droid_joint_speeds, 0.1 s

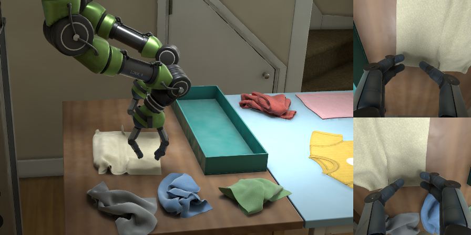R joints -18 0 67 15 -104 22, 337 -108 50, 1 0 -100, 100 -9 1, 32, tips 0 -25 146, 12 24 146, -12 24 147. L joints -19 4 64 9 -105 14, 358 108 53, 2 0 -100, -100 8 -2, 29, tips 0 23 145, 12 -24 146, -12 -22 146. Torso joints 835. Base. Camera 127 -1543 788, 18 90 -39, 98 -18 4

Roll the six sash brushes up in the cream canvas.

[0.01, 0.13, -0.29, -0.02, 0.15, -0.05, 0.75, 0.000, 0.000, 0.000, 0.000, 0.000, 0.000, 0.000, 0.000, 0.000, 0.01, 0.18, -0.37, -0.02, 0.19, -0.04, 0.75, 0.000, 0.000, 0.000, 0.000, 0.000, 0.000, 0.000, 0.000, 0.000, 0.000, 0.000, 0.000, 0.00]
